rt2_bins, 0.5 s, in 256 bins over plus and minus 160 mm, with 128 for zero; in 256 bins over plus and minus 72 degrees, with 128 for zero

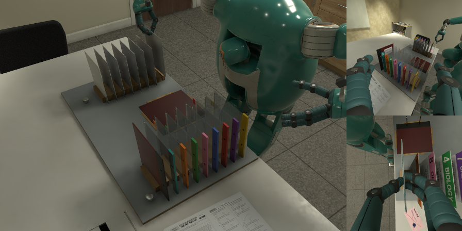R 214 -446 257, 2 46 -89, 99 -13 -4, 0, tips 0 -7 144, 12 6 146, -12 6 146. L 328 334 402, 40 -87 -27, -89 -44 9, 126, tips 0 75 145, 12 -74 147, -12 -74 147. Base. Camera 992 632 947, -48 -57 -67, -76 65 0

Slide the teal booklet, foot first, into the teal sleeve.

0 141 204 157 128 128 128 255 128 128 128 128 128 128 128 128 128 128 128 128 128 128 128 0 128 128 128 128 128 128 128 128 128 128 128 128
